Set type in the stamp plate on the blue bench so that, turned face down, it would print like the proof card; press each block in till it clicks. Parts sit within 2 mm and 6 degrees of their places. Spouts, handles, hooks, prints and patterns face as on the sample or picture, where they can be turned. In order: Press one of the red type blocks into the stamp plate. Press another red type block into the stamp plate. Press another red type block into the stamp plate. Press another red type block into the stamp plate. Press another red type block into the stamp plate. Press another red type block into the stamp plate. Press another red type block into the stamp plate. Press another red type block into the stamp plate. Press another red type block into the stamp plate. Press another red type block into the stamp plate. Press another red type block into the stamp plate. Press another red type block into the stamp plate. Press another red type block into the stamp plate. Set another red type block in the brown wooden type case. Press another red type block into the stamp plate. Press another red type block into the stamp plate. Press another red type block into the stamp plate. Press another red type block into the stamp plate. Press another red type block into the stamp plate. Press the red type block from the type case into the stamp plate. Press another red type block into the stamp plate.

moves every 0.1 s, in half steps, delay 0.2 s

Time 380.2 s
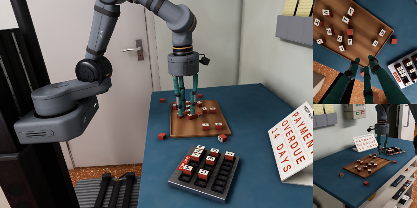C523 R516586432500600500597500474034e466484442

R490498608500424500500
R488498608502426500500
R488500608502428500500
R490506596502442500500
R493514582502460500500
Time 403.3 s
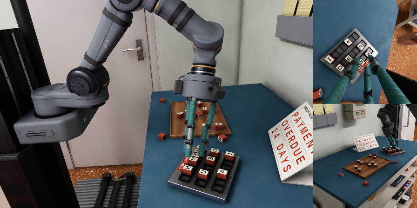C523 R515589376480591464453458422034e482490411

R524494602506536482500
R526502610508540480500
R528504614508542480500
R528502614510542482500
R530502615510544482500
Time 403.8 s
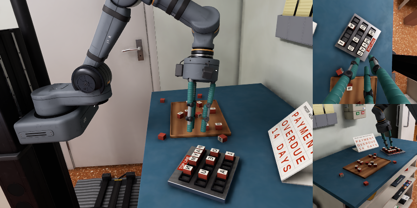C523 R521585400485595474428472437034e479487422

R530502613512544484500
R528504614514544486500
R530504615514544486500
R530502613514542486500
R530504607512540488500
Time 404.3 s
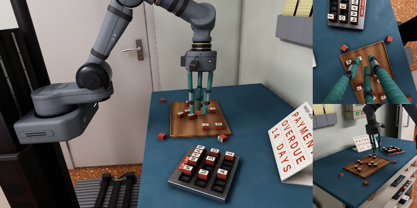C523 R529585431493599488405489470034e481488435

R524510590510530492500
R519518568508518494500
R511524538506510496500
R506522514
R502512502
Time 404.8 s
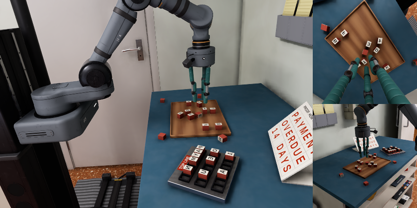C523 R536588458500600499400500500034e483491446

hold
hold
R500500498
hold
hold
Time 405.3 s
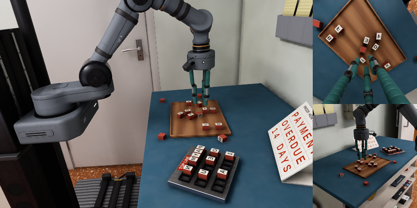C523 R536591460500600500400500502034e484492447

R500508500
R500520500
R502530498
R502534498
R500528500
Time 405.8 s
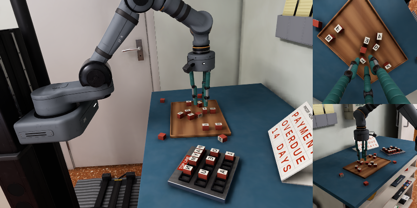C523 R536593460500600500400500502034e485492447

R498520500
R500510500
hold
hold
hold
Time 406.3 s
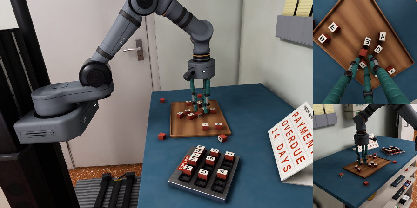C523 R536599460500600500400500502034e488494448

R500502500500500500466
hold
hold
hold
hold
hold
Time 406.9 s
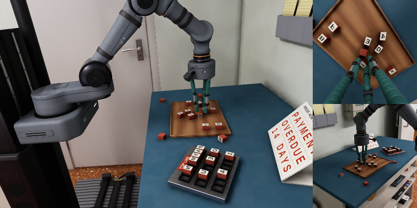C523 R537600460500600500400500502026e488495448

hold
hold
hold
R500486500
R498468500500502500500
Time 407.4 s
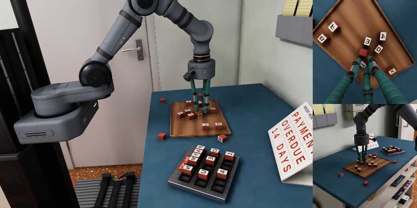C523 R537600460500600500400500502025e488495448

R496452494500510500500
R494448484500520502500
R491458468500542502500
R487474456498564502500
R485486454498578502500
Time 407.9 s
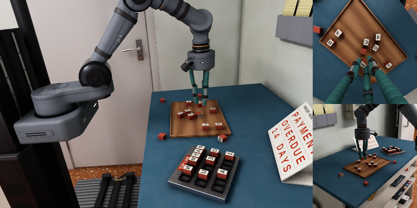C523 R536589457500600500401500514025e484491446

R487494456500584500500
R489498454500586500500
R489498452500586502500
R491498452498586502500
R491498450498588500500
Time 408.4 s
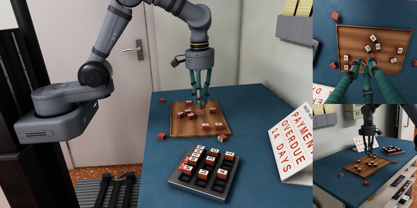C523 R532586444500600501438500579025e479487440

R491498450498588500500
R491498448500586500500
R491498446498586500500
R491498444498586500500
R491498444500586502500
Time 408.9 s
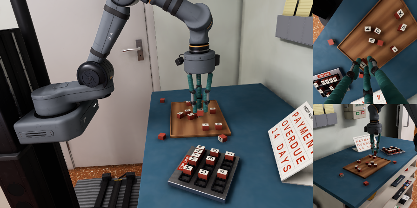C523 R530586430500600500516500599025e477486435

R491498442500588502500
R491498440498588500500e496504486
R487498440498586500500
R485496442498586500500
R487498440498586500500
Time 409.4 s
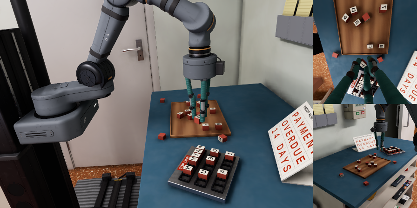C523 R527585414500600500584500554025e476486430

R485498440500586500500
R483498440500586502500
R483498438500586502500
R481498438498588500500
R479498440498588500500
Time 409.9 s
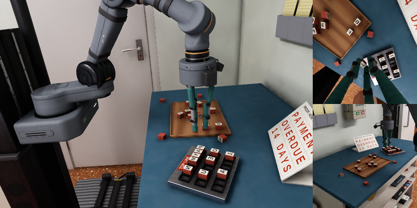C523 R522585398500600500597500476025e475487423

R477498444500586500500
R477498442500586500500
R477498442500586502500
R477498444500586502500
R477498446498586502500
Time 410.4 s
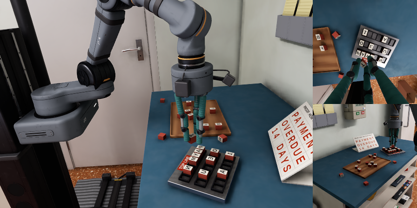C523 R517584381500600500547500412025e473489415

R475500446498586500500
R475504446498584500500
R477514448500570500500
R481526454500552500500
R489532470500530500500
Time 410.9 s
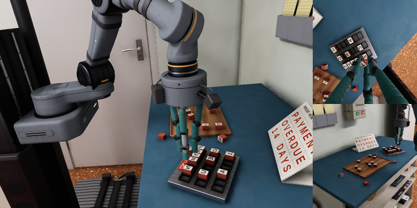C523 R510584366500600500469500405025e471491407

R494530488
R498518498498502500500
R500506500
hold
hold
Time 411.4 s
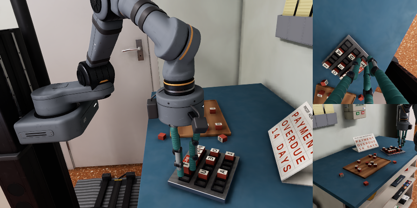C523 R508591361500600500452500412025e472494401

R498508502
R496516502
R498520502
R500520500
R500516500
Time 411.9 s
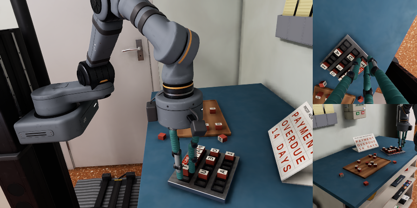C523 R507593361500600500452500412025e472495401

R500512500
hold
hold
hold
R500510500
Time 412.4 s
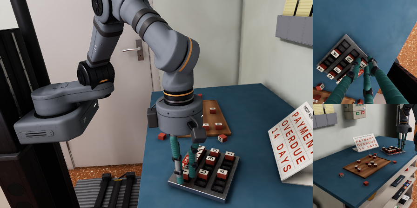C523 R507597361500600500452500412025e473496400

R500520500
R500522500
R500528500
hold
hold
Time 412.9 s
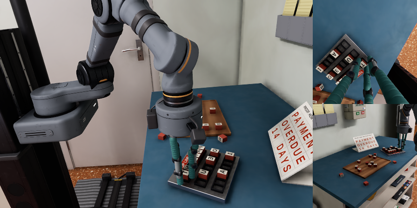C523 R507597361501600500452500412025e473496400

hold
R500518500
R500508500
R500502500
R500496500
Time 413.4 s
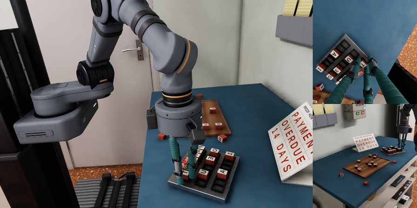C523 R507597361501600500452500412025e473496400

hold
hold
hold
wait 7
R500496500500500502510
R500496500500500502508
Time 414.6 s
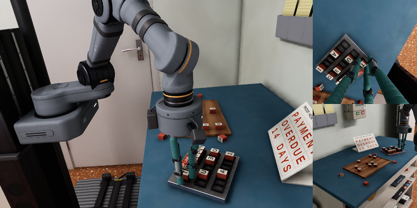C523 R507597361500600500452500412025e473496400

hold
hold
R500500500
R500488500
R500474500
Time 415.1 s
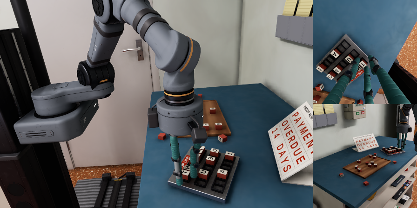C523 R507597361500600500452499412033e473496400

R502462510502490500500
R506456524504478500500
R511464540506458500500
R515478554508436500500
R517492562510424498500
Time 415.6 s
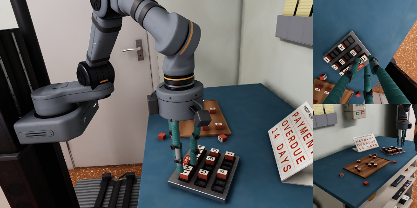C523 R508588364500600501463501407034e471493403

R519498564510418496500
R519502566510418494500
R519502568512418494500
R517500568512416492500
R517500568512416490500
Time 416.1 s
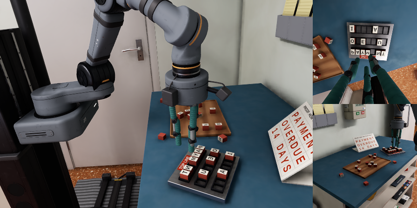C523 R513586381498600509535509407033e472490409

R517500568512418490500
R515500572512418488500
R515500572514416486500
R513500572514418484500
R511500570514420482500
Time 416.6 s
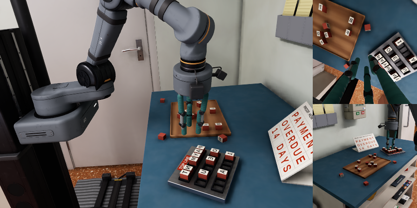C523 R517586401496598518592510462033e475488415

R511498572514418482500
R511498572514418480500
R509498570514420478500
R507498570514420476500
R507498570514420476500
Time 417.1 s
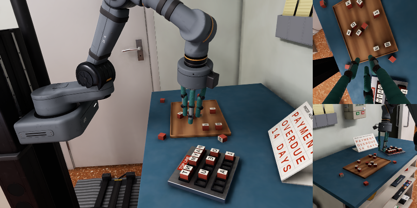C523 R520586419495596526595497531033e476488420

R505498570516422476500
R505498568516422474500e506502522
R503498564516422472500
R503498566517422470500
R503504566514432472500
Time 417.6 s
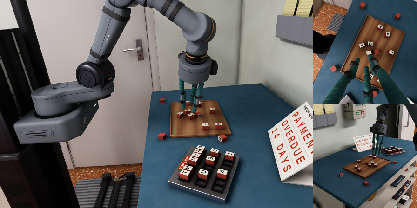C523 R522586440493593535537470588034e478487426

R503512564512444476500
R501518552508464484500
R501522534504484492500
R500516516
R500506504
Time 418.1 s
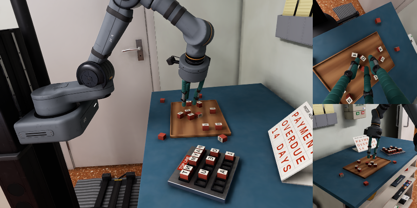C523 R522589456492591541483458589034e480488432

hold
R500500498500500500500
hold
R498508504
R496518508
R496528512
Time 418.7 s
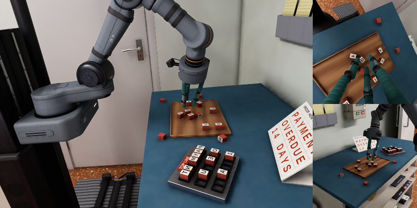C523 R522590457492591541483458589033e481489433

R498530514
R498524510
R498516506
R498510504
hold
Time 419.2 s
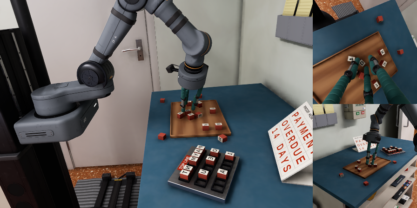C523 R521597460492591541482458589033e483491434

hold
hold
R500500500500500500466
R500502502
hold
hold
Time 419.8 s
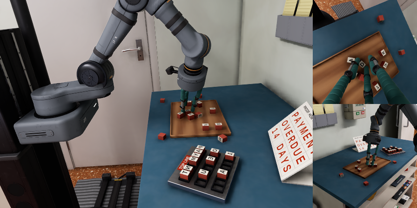C523 R521598461492591541483458589031e484491435

hold
hold
hold
hold
hold
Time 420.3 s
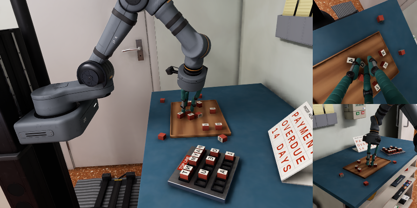C523 R521598461492591541483458589026e484491435

R500486500
R502470498
R502454492498506504500
R502448484496514508500
R507458466490530516500
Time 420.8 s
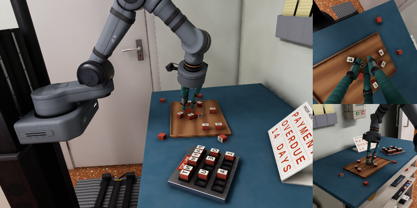C523 R521594460492591541483458589025e482490435

R513474448484548524500
R515488440480564528500
R515496436478572528500
R515500434476574526500
R515500432474574526500
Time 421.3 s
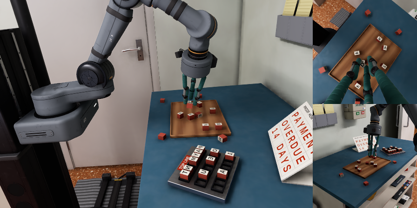C523 R524585448490594532530472591025e480488433

R515502432474576524500
R513502432474578520500
R511500432472578516500
R511500430472578514500
R511500430472578514500
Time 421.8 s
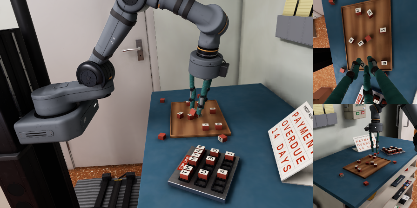C523 R528585429488598517587502550025e484491429

R511500428472578510500
R509498428470578507500
R505496428470578503500
R505498430470578501500
R505498430468578499500
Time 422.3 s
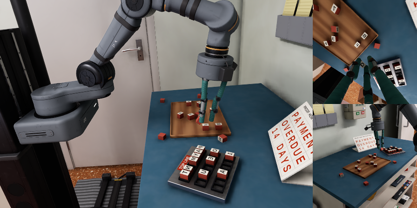C523 R531585410485599501596515475025e487495425

R505496430468578497500
R503496432468578493500
R503496432468576491500
R503496434468576489500
R503494436468576485500
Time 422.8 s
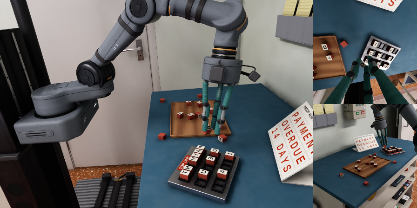C523 R532584391483597484552496415025e490500422

R501496436466576483500e508524496
R501498436466574481500e510528496
R501502438468570481500
R503514444474556484500
R503528452480538486500
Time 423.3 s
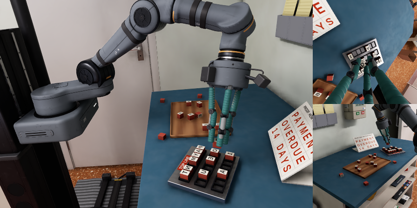C523 R532583373480593469482465408025e493506419

R503532470488520492500
R502528488496508496500
R502518498
hold
hold
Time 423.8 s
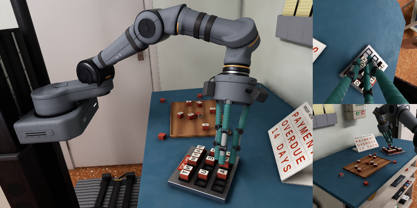C523 R533590364480591463456458421025e496513416

hold
hold
R498506498500496500500
R498512498500492500500
R500516500500494500500
R500518502
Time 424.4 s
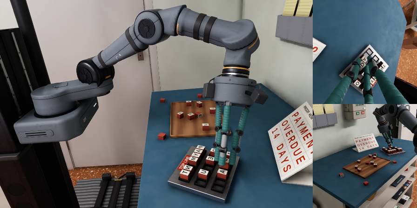C523 R533591364480591463457458420025e495513416

R500516500
R500512500
hold
hold
hold
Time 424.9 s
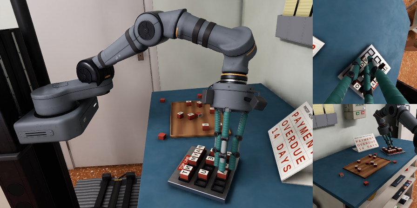C523 R533594364481591462459458419025e495514417

hold
R498510498
R498520498
R496522496
R496528494
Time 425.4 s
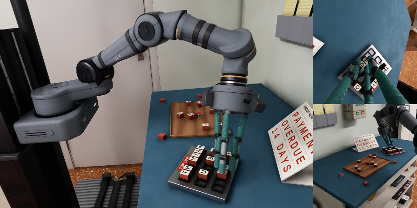C523 R533595364482591462459458419025e495515417

hold
hold
hold
R496516496
R498508498
R498502498
